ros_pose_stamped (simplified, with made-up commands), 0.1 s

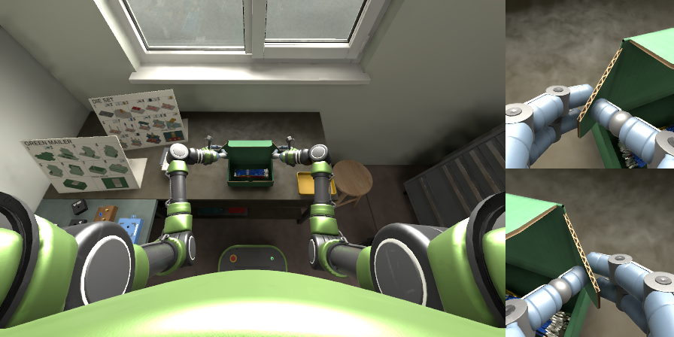R 600 -127 924, 67 32 -67, 40 -92 -4, 0, tips 0 -9 145, 12 5 146, -12 9 146. L 603 156 925, 67 -32 -67, -41 -91 3, 0, tips 0 9 143, 12 -5 145, -12 -11 146. Base. Head 0 62. Camera 98 0 1688, 47 0 -88, 0 -100 0
right_pose: {position: {x: 0.6004, y: -0.1267, z: 0.9239}, orientation: {x: -0.895, y: -0.178, z: -0.396, w: 0.099}}
right_gripper: {position: 0.0000}
right_thumb: {thumb_x: 0.0000, thumb_y: -0.0095, thumb_z: 0.1450}
right_index: {index_x: 0.0115, index_y: 0.0048, index_z: 0.1459}
right_middle: {middle_x: -0.0115, middle_y: 0.0093, middle_z: 0.1464}
left_pose: {position: {x: 0.6027, y: 0.1557, z: 0.9249}, orientation: {x: 0.895, y: -0.183, z: 0.396, w: 0.099}}
left_gripper: {position: 0.0003}
left_thumb: {thumb_x: 0.0000, thumb_y: 0.0092, thumb_z: 0.1431}
left_index: {index_x: 0.0115, index_y: -0.0052, index_z: 0.1450}
left_middle: {middle_x: -0.0115, middle_y: -0.0113, middle_z: 0.1463}
base: {forward: 0.0000, left: 0.0000, turn_left: 0.000}
head: {pan: -0.001, tilt: 1.082}

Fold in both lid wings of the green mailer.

right_pose: {position: {x: 0.5928, y: -0.1144, z: 0.9244}, orientation: {x: -0.907, y: -0.113, z: -0.401, w: 0.066}}
right_gripper: {position: 0.0001}
right_thumb: {thumb_x: 0.0000, thumb_y: -0.0026, thumb_z: 0.1420}
right_index: {index_x: 0.0115, index_y: -0.0024, index_z: 0.1429}
right_middle: {middle_x: -0.0115, middle_y: 0.0004, middle_z: 0.1429}
left_pose: {position: {x: 0.5939, y: 0.1437, z: 0.9253}, orientation: {x: 0.907, y: -0.114, z: 0.401, w: 0.064}}
left_gripper: {position: 0.0000}
left_thumb: {thumb_x: 0.0000, thumb_y: 0.0057, thumb_z: 0.1423}
left_index: {index_x: 0.0115, index_y: -0.0004, index_z: 0.1431}
left_middle: {middle_x: -0.0115, middle_y: -0.0029, middle_z: 0.1426}
base: {forward: 0.0001, left: -0.0001, turn_left: 0.000}
